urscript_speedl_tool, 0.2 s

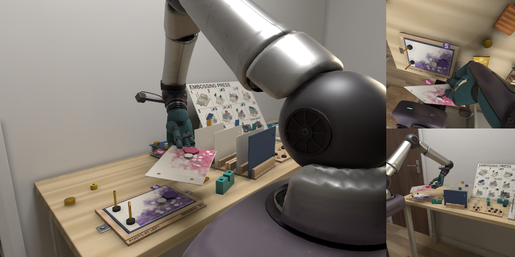R -40 176 598, 22 19 -96, -7 98 18, 0, tips 15 41 124, 23 52 126, 6 52 125, -10 43 56, -22 41 51. Base. Camera 298, -1 21 98, 100 3 0

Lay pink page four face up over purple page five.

speedl(in_tool([0.039, 0.022, -0.003, 0.10, 0.67, 0.18]), a=5)
rq_move(254)
set_thumb([0.000, 0.000, 0.000])
set_index([0.000, 0.000, 0.000])
set_middle([0.000, 0.000, 0.000])
set_ring([0.000, 0.000, 0.000])
set_little([0.000, 0.000, 0.000])
set_base([0.000, 0.000, 0.00])
